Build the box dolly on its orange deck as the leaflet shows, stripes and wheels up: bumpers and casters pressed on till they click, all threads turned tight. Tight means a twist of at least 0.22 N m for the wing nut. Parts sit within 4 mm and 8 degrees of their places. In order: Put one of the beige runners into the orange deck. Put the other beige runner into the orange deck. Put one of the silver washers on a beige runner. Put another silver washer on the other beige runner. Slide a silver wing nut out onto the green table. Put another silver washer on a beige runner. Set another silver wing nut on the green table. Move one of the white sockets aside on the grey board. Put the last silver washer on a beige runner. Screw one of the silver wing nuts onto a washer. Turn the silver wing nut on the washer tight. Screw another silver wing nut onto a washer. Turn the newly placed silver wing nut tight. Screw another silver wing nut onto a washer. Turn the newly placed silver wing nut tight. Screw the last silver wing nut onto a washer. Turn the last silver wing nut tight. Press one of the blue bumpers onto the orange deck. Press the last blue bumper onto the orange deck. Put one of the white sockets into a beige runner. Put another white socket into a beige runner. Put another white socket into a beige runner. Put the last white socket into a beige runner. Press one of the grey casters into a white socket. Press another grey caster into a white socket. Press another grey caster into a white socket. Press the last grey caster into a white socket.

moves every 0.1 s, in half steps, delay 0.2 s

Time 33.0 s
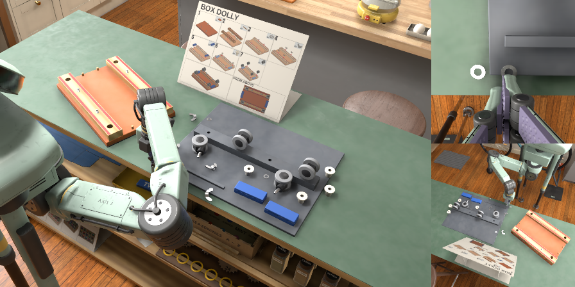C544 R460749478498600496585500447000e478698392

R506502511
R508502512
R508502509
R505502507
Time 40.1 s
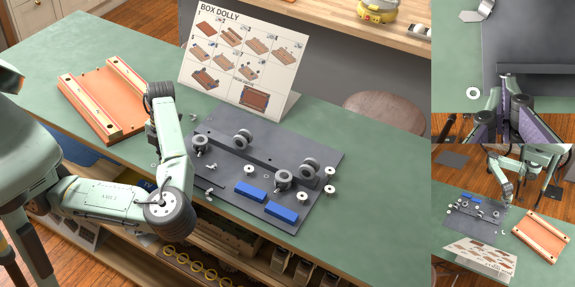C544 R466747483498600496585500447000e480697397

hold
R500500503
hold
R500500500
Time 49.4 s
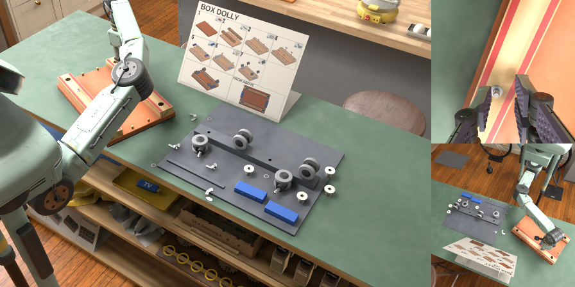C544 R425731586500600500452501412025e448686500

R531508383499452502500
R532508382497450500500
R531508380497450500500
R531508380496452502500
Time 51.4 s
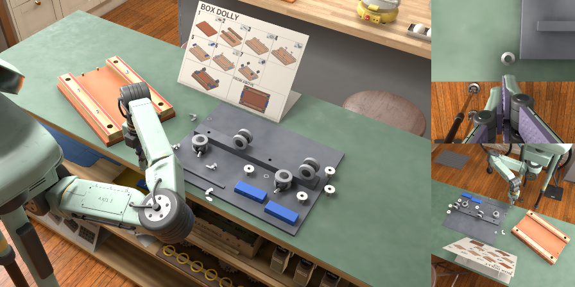C544 R452746480500600500584500446000e478696394

hold
R500510500496500502500
R499522502495500503500
R499524502495500503500
R500518503
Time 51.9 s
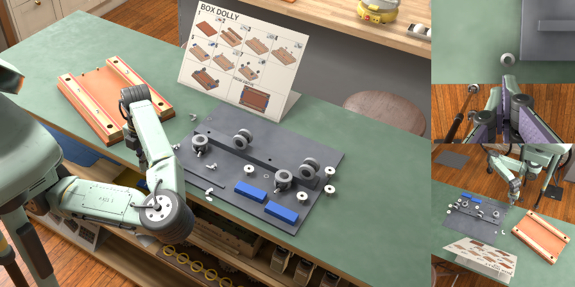C544 R452748480499600499584500446000e479696395

R506510511
R513502519
R514500523
R513500522
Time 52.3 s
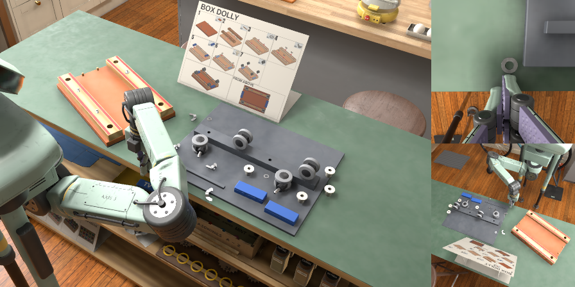C544 R452751481498600497584500446000e480697397

R509500514
hold
hold
hold
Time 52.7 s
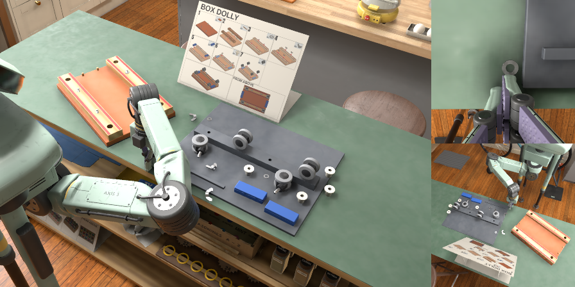C544 R455751485498600496584500446000e481697401

R499490502500508500500
R499482504500520500500
R499482510500542500500
R498488517501566498500
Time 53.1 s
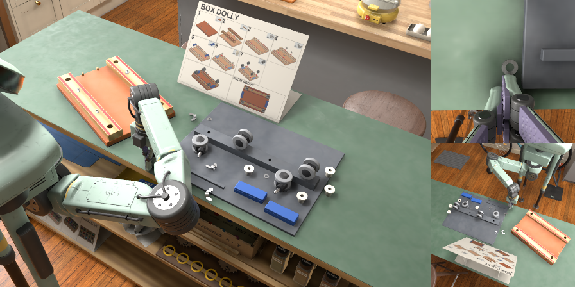C544 R455751485498600497583500444000e481696401

R497494521501588498500
R496496523501598498500e491464513
R499496523501600498500e501490517
R500496524503602497500e501490520
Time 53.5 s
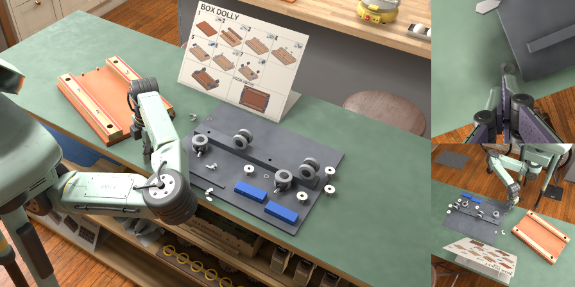C544 R455748489498600498549500413000e479688402

R499496523500594497500e506496524
R496496520500586497500e503490524
R498496514500562497500e498484517
R501498508500542500500e501496511
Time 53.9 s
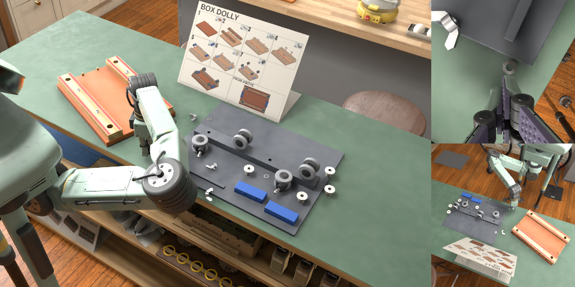C544 R454747493499600500486500401000e480686407

R499500504500520500500
hold
hold
hold
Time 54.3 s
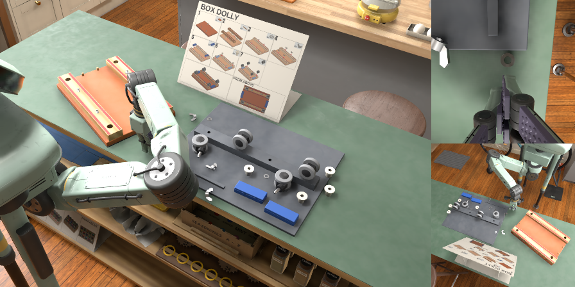C544 R454747496500600500446500416000e480684410

R501512498
R501524498
R501526498
R501520498
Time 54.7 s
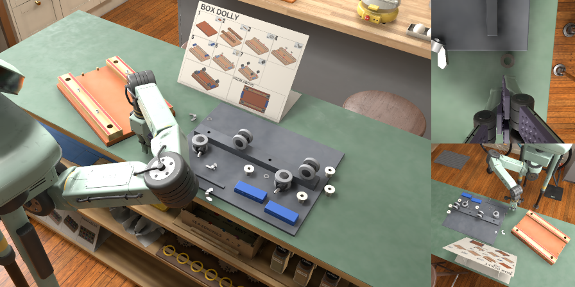C544 R454748496501600500446500416000e480684410

R503510497
R507504495
R511502494
R511502494e502512489
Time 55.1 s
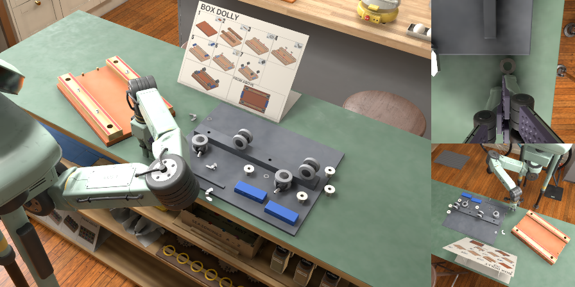C544 R454752495500600500446500416000e481686409

R505502497500500500500e502512494
Re501504498
hold
hold
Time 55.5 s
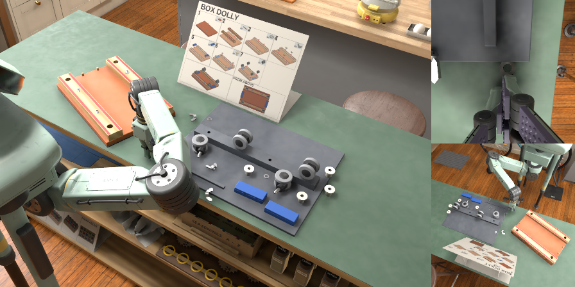C544 R456752495500600500446500416000e481688408

R504496498
R504492498
R505488497
R507488495
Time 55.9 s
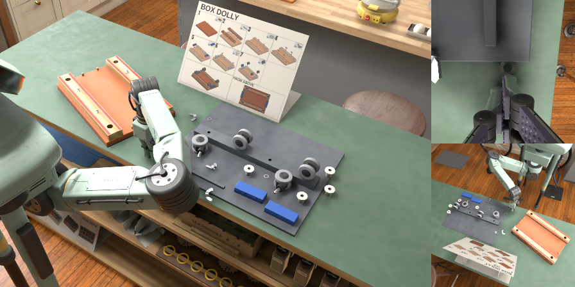C544 R456751495500600500447500416000e481687408

R510490495
R511492494
R511496494
R511498494
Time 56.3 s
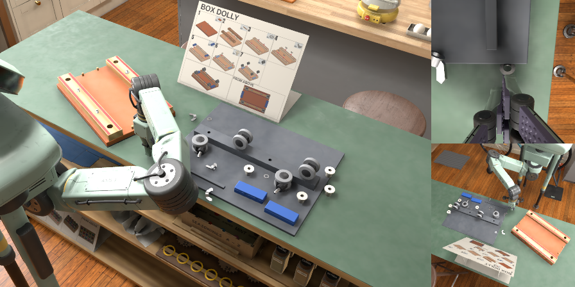C544 R457749494500600500446500416000e480687407

R510498495
R508498497
R505498497
R501498498
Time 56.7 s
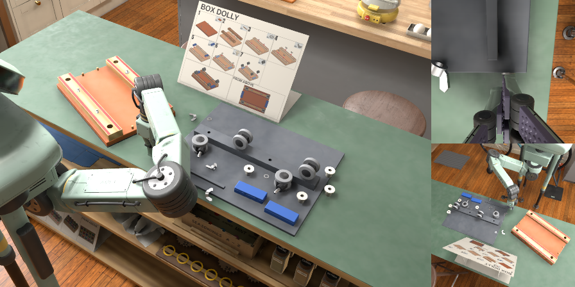C544 R459748493500600500446500416000e480687405

R500496500
R499494502
R493496505
R488500508
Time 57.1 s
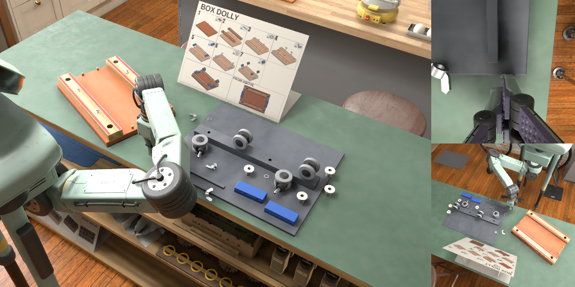C544 R459747492500600500446500416000e479687404

R490502505
hold
hold
hold
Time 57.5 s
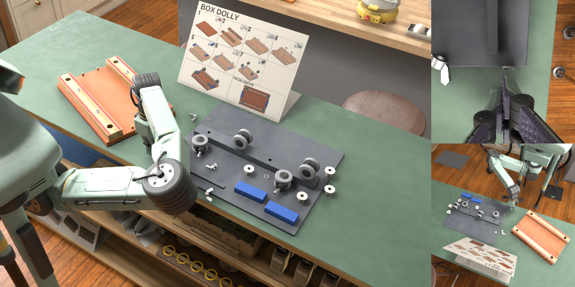C544 R458747493500600500447500416000e480686406

R499512502
R496522502
R499520502
R503512500
R507506495
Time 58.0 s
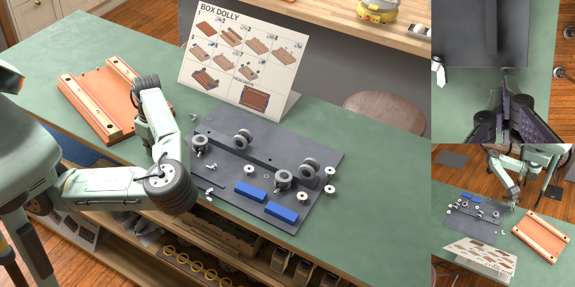C544 R457750494500600500446500416000e480686406

R509500492
R507496495
R503494500
R503492500
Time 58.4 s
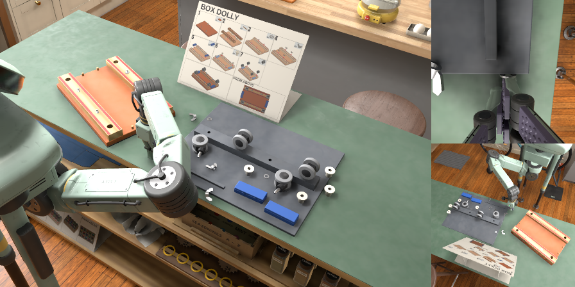C544 R458751493500600500447500416000e480687405

R504490498
R504492498500500500500
R504496498
R503498497
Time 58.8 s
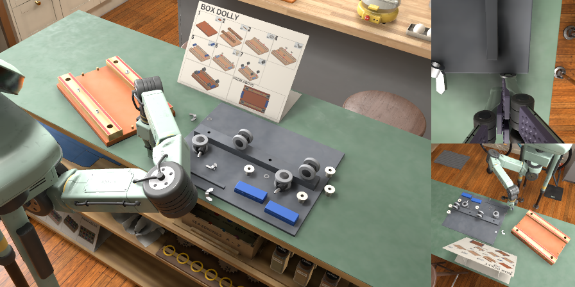C544 R459750493500600500446500416000e480687405

R503500497
R504500498
R507502495
R508502494
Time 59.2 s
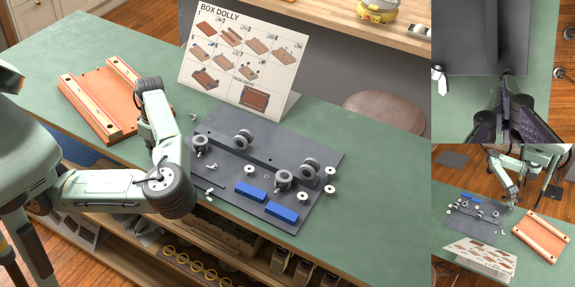C544 R459749492500600500446500416000e479687404

R511502494
R511502494
R511502494
R507502495
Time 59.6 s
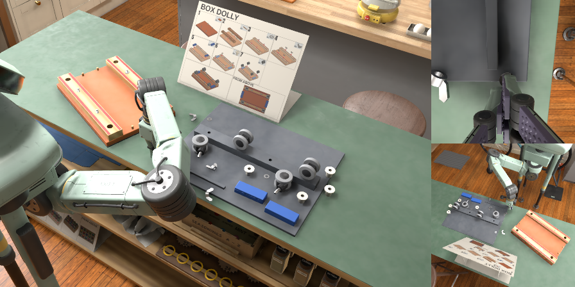C544 R461749491500600500447500416000e479687403

hold
hold
R501492498500492500500
R503484497500480500500
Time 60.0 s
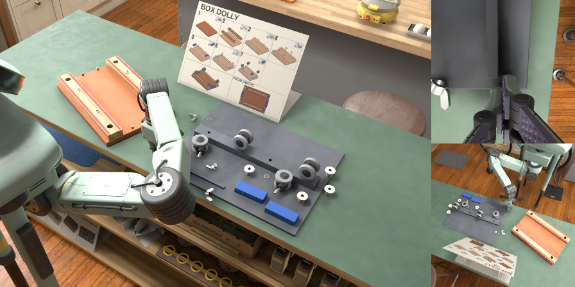C544 R463749490500600500446500416000e479688401

R502484494500456500500
R505488491500434500500e508532494
R508494488500416500500
R509498487500404500500
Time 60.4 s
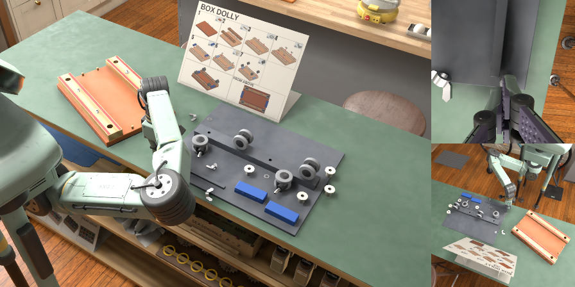C544 R463747490500600500462500408000e479689401

R508498485498400499500
R508498485498400499500e502522491
R509498487500400500500e496506483
R509498487500400500500e492492479
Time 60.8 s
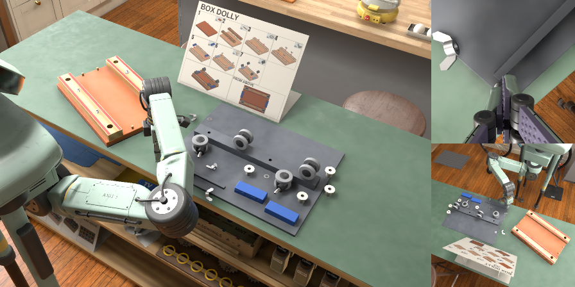C544 R465746487500600500529500404000e481698399

R508498485500400500500e492496482
R508498485500400500500e495506485
R508498485500400500500e493500483
R509498487501402498500e492500485
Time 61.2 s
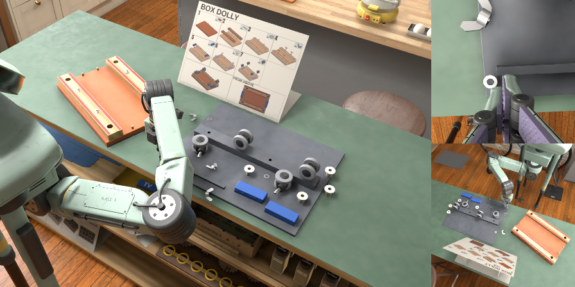C544 R467745484500600500587500450000e479698395

R508498488501408498500e490494484
R508498488500414500500e494500489
R505498491498438499500e500508494
R502500494500462500500e497500495
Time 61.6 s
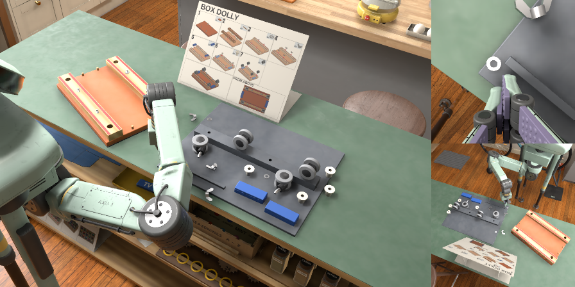C544 R468745481500600501598500521000e478698392

R501500498500482500500
hold
R500500500
hold
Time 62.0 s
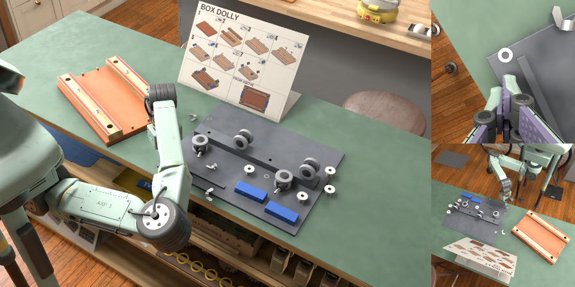C544 R469744479500600500586500552000e477698390

hold
R489504512500494500500
R479506524502488501500
R471510533503484503500
R467510538503482503500
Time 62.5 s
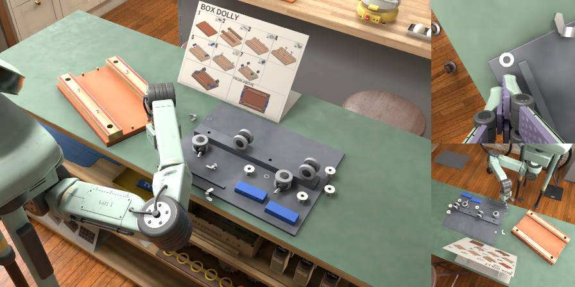C544 R468745481500600500584500554000e478698391

R466512542503480503500
R467512540503482503500
R474512530503486503500
R485510517502492501500
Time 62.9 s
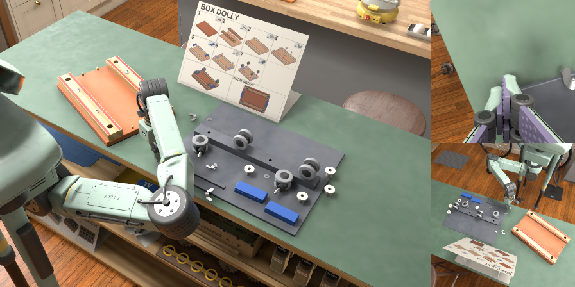C544 R461747489498600502576500565000e481699400

R493506508
hold
hold
hold
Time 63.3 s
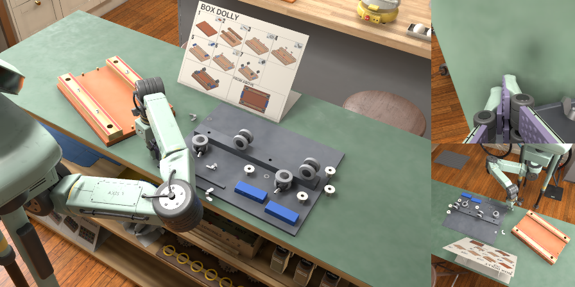C544 R458749493497600503572500569000e483700405

R507500495500498500500
R512500489
R516502485
R516502482
R520502477
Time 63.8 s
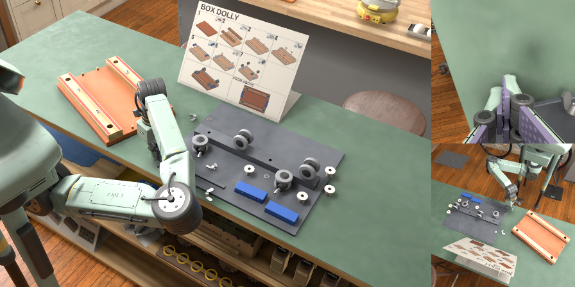C544 R459749491497600503572500570000e483701403

R524502476
R523502477
R520502480
R512502489
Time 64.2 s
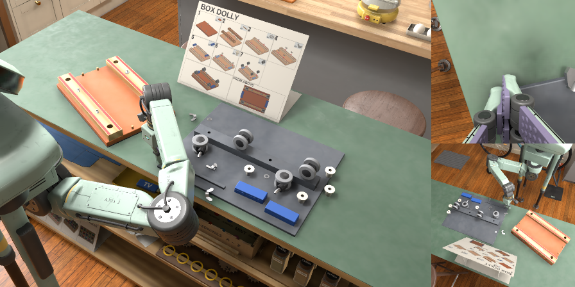C544 R463749487497600503572500570000e481702398

hold
R500502500
hold
R500500500500502500500
R500488500500504500500
R500476497500510500500
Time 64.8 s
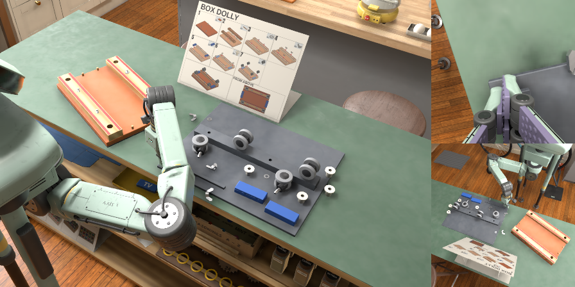C544 R466749485497600503572500570000e480703395

R499474492500530500500
R501478487498552499500
R500488482498570499500
R503496476497586500500
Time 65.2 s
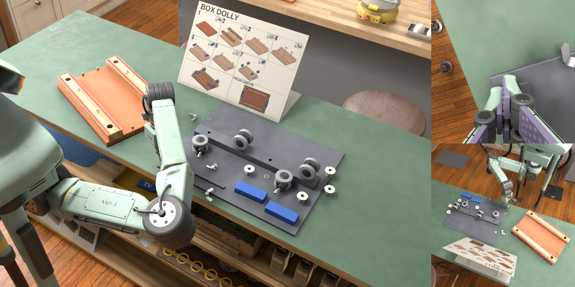C544 R466745484498600503579500561000e479700394

R502500473497592500500
R503502476497590500500
R503504479497584500500
R502502480497576500500
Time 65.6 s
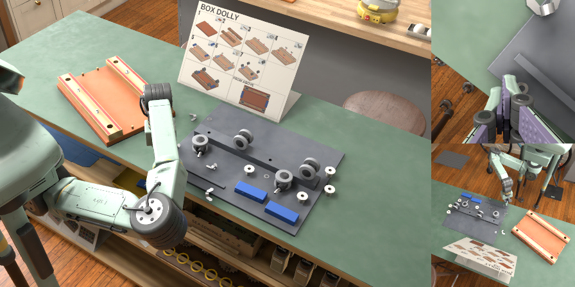C544 R466744479500600502600500505000e474692388

R500502484499556502500
R499502492499534502500e495498493
hold
R500500500500504500500
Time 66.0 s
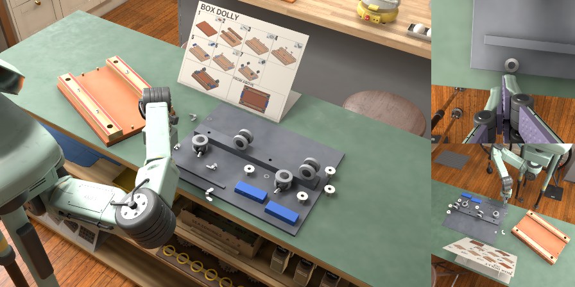C544 R466744475500600500588500453000e469685384

hold
hold
R501510498496500502500
R500520497495502503500
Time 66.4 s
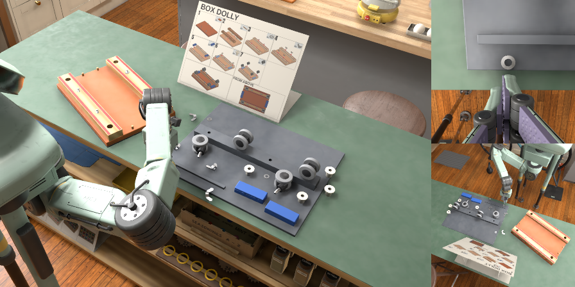C544 R466745474500600500585500447000e469685384

R500522500495502503500
R500518500
R500510500
hold
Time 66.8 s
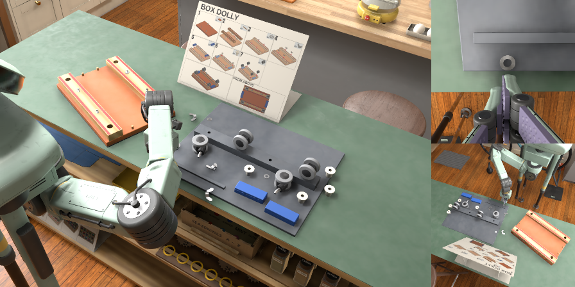C544 R466748474498600497584500446000e470686386

hold
R505500504
R506500508
R508500512
